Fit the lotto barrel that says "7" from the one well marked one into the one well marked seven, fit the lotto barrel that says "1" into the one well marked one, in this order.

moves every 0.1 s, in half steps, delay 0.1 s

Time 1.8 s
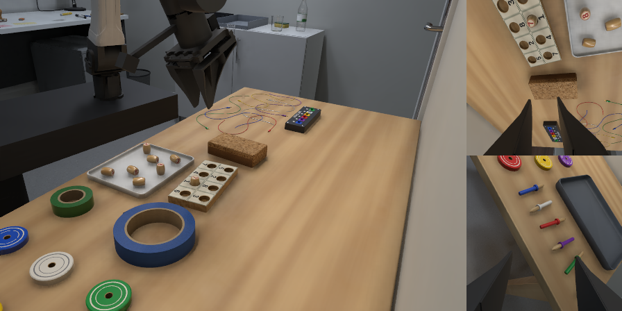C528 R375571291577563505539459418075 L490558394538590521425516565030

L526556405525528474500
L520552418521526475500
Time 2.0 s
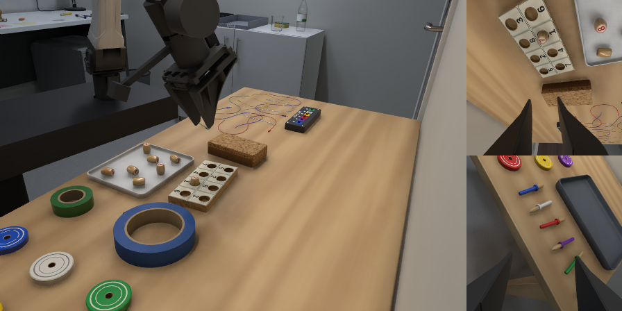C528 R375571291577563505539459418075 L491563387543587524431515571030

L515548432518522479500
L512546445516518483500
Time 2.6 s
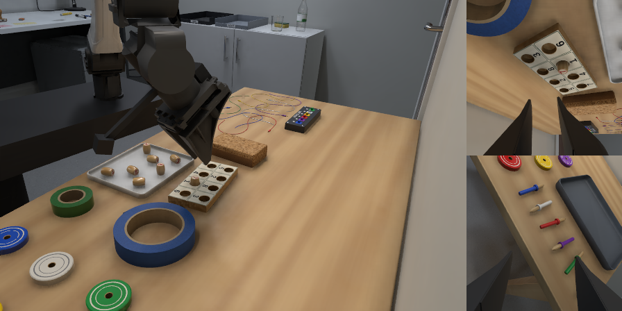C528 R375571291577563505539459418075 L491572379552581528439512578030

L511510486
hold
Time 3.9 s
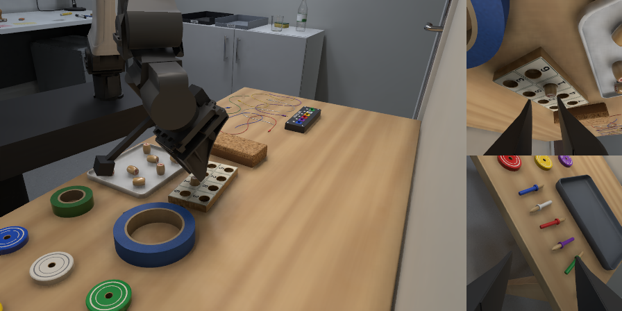C528 R375571291577563505539459418075 L488580382545582536437501577030

L485534515
L485530515509496508500
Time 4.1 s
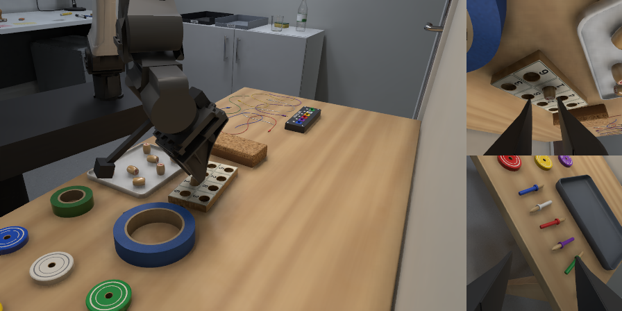C528 R375571291577563505539459418075 L487581382544582537436500577030

hold
hold
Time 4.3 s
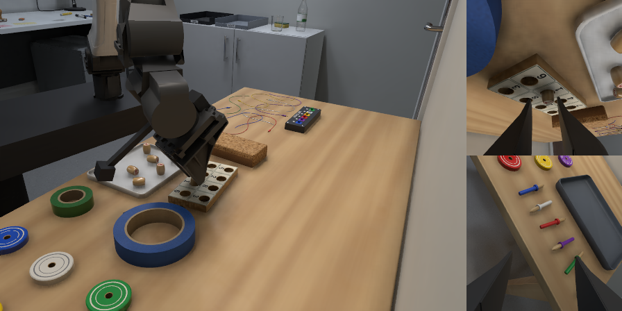C528 R375571291577563505539459418075 L487582382544582538436499577030

hold
L485522513507498507500
L483524515509498508494
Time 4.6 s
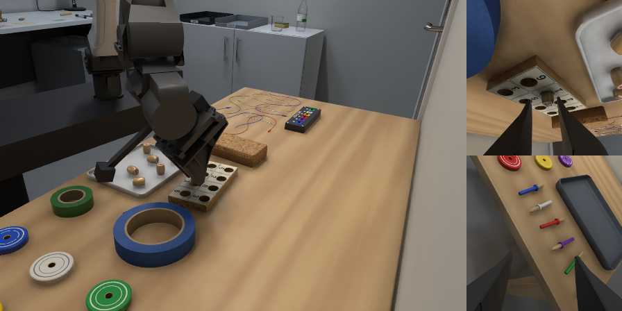C528 R375571291577563505539459418075 L487582382544582538436499577030

L482524517
L484522517509498508494
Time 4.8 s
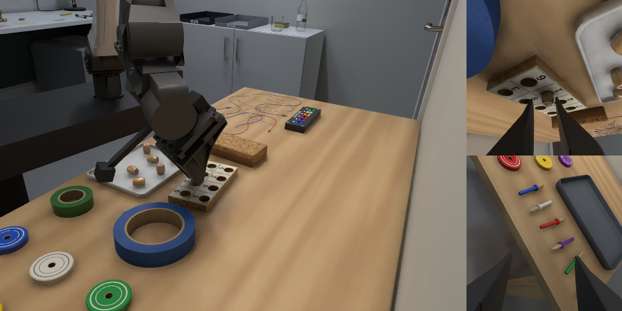C528 R375571291577563505539459418075 L487583383544582538436499577024

L490512512507498505500
L497504507504500503492
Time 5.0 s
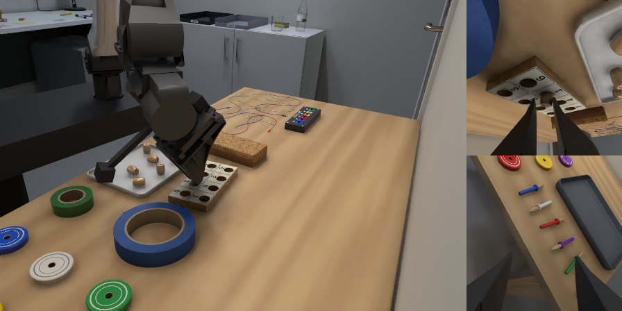C528 R375571291577563505539459418075 L487583383544582538436498577020

L497502506
L497498504502500500497
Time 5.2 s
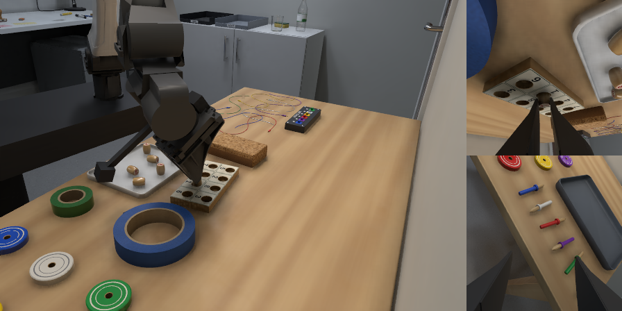C528 R375571291577563505539459418075 L487582383544582538436498577013

L500484498496500497500
L503466493493500497500
L506454491489500494496
L508444489487500493509
L513438496483498491490
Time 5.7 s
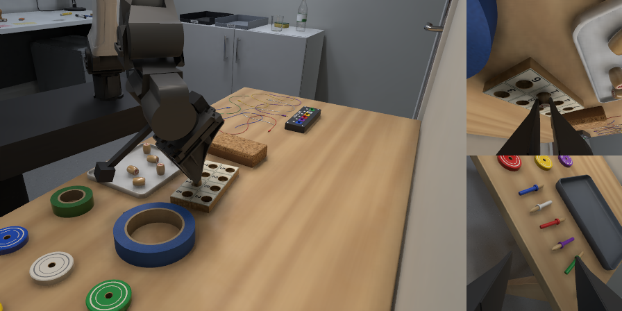C528 R375571291577563505539459418075 L487582383544582538436499577012

L519440508483494491509
L528450536488488490500
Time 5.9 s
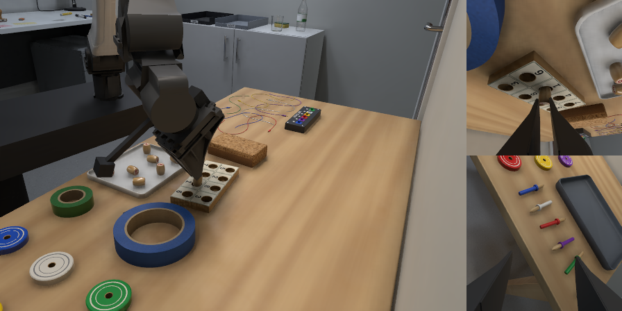C528 R375571291577563505539459418075 L488578382545582535436503577000

L534466547492484490500
L531476541
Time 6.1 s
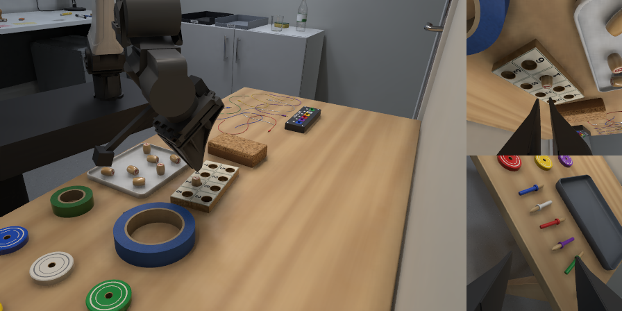C528 R375571291577563505539459418075 L489575384546582534435505575012

hold
hold
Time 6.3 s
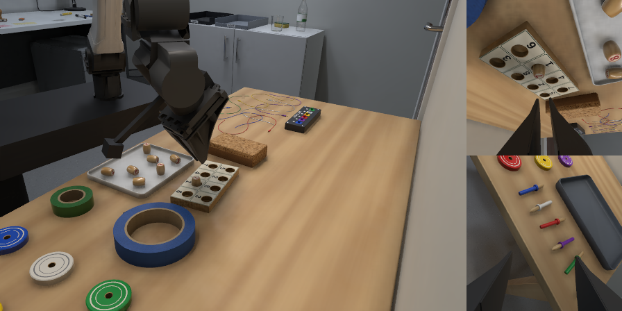C528 R375571291577563505539459418075 L491575388544582537432504573012

L511482496
hold
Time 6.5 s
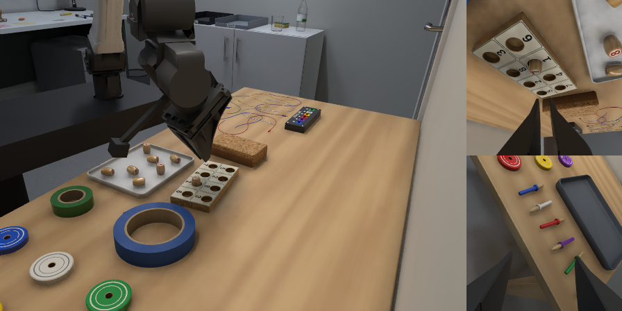C528 R375571291577563505539459418075 L491575388544582537431504573012

L500500500500500500500
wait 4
L494516499507502503519
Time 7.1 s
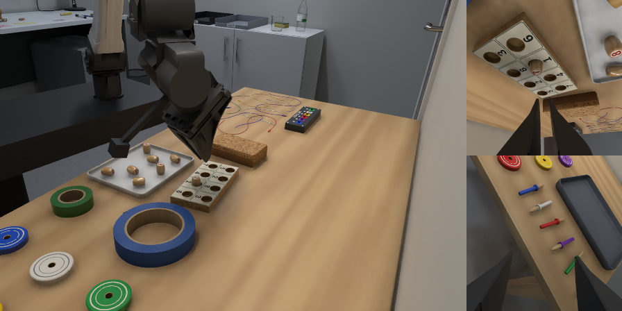C528 R375571291577563505539459418075 L491575389544582537432504573012

L487532493513504505500
L481538484515506505500
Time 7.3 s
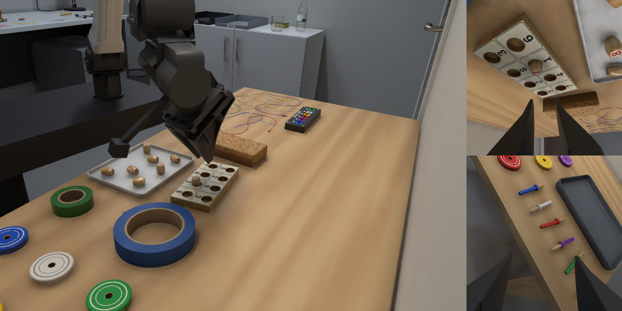C528 R375571291577563505539459418075 L491576388544582537432503573031

L479540474514508503500
L477532471510510500500
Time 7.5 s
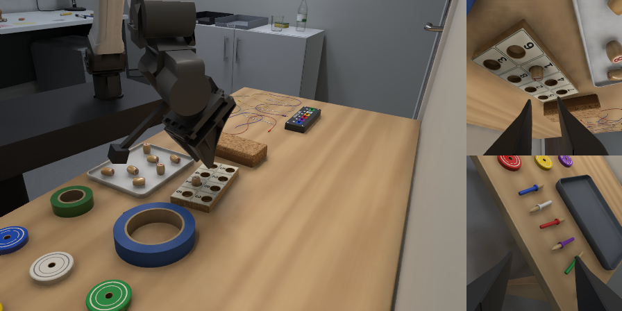C528 R375571291577563505539459418075 L489579387543581539433500574031

L483522474
L490520486507504497500
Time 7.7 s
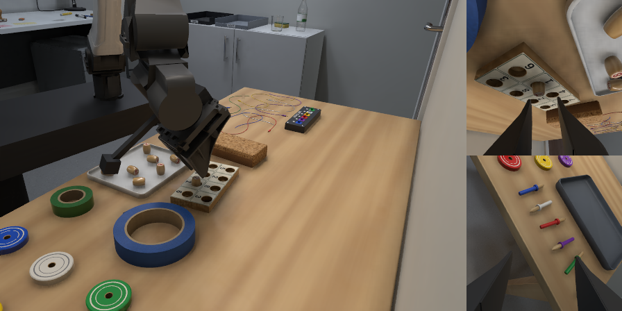C528 R375571291577563505539459418075 L487581384544581538436499576031

L497524495508502500500
L497528504510500500500
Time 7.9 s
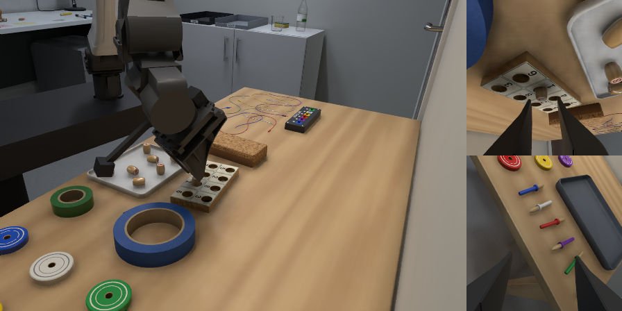C528 R375571291577563505539459418075 L487581384544581538436498577031

L497530507512500500500
L497526506510500500500
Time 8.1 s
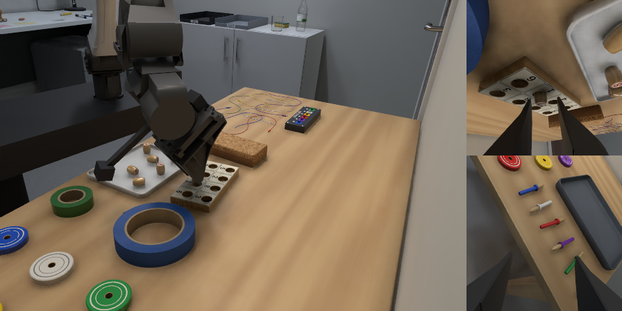C528 R375571291577563505539459418075 L486583384544581540436496577031

L499522506510500500500
L499520506
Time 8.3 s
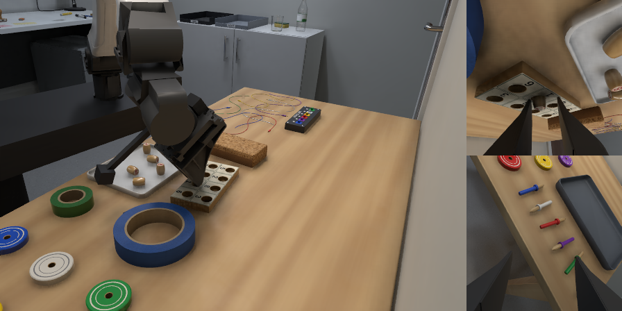C528 R375571291577563505539459418075 L486584384544580540436496577031

hold
L499522506
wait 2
L511530508511502494500
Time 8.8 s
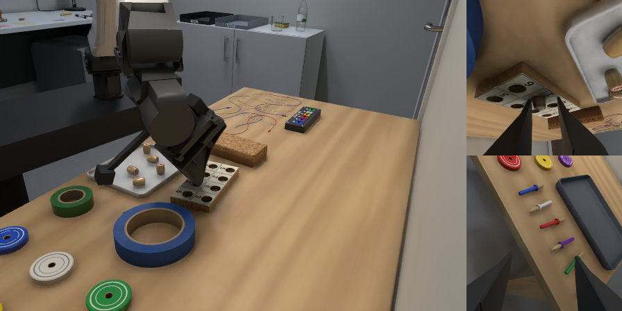C528 R375571291577563505539459418075 L486584384544580541436495577031

L522536510514504488500
L524538513515504487500
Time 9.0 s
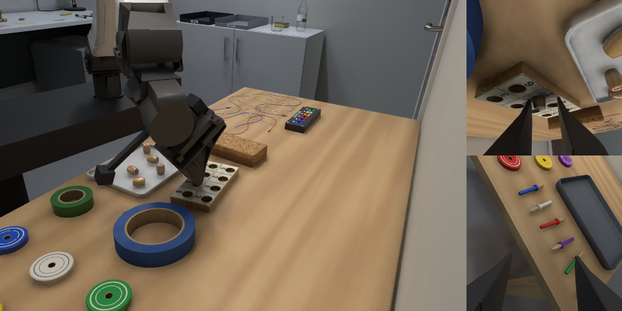C528 R375571291577563505539459418075 L487584384545579541437495577031

L520540512
L514540511511502494500
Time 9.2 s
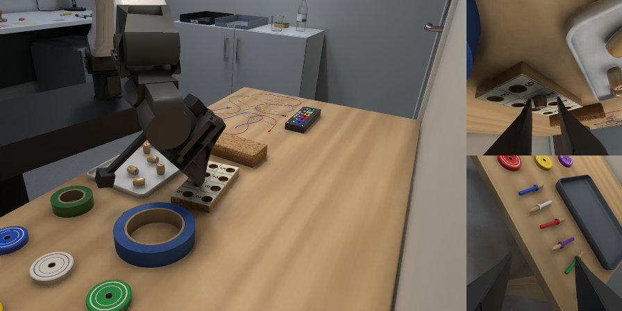C528 R375571291577563505539459418075 L488584385548577542438496578031

hold
hold
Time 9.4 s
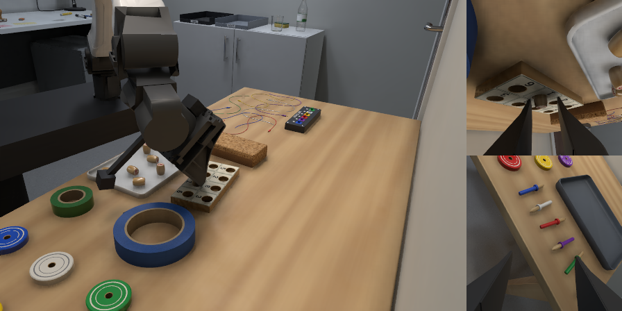C528 R375571291577563505539459418075 L488584385549576543438496578031

L508542510
hold
